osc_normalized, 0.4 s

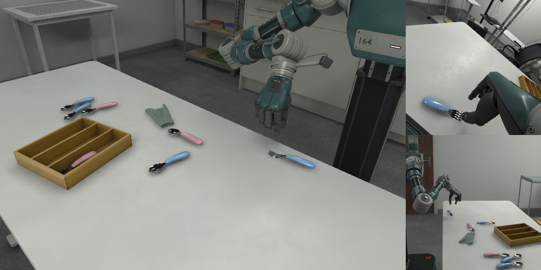R 370 -99 104, -5 9 -99, 98 18 -3, 25, tips 15 7 124, 17 50 125, 6 44 74, -10 40 67, -22 39 60. Camera 1033 264 535, -61 -59 -52, -70 72 1

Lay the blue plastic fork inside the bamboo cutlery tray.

[-0.112, 0.264, -0.247, 0.034, 0.024, 0.058, 0.49, 0.000, 0.000, 0.000, 0.000, 0.000, 0.000, 0.000, 0.000, 0.000, 0.000, 0.000, 0.000, 0.000, 0.000, 0.000]
